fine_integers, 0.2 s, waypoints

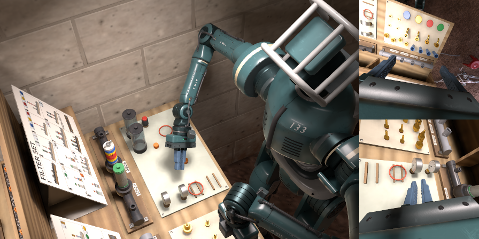R 343 -256 96, 43 60 -67, 85 -2 53, 11. L 406 199 413, 0 0 -100, 0 100 0, 110. Base. Camera 721 586 1530, -27 -57 -78, -88 48 -5
34284,-25645,9551,-18155,-21530,-12484,1121,40617,19892,41324,2,-31416,2,11000,0,0,0

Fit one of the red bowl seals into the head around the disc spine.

32427,-24315,8217,-16223,-23077,-13178,1121,40610,19893,41325,4,-31417,-2,11000,9,-10,-2
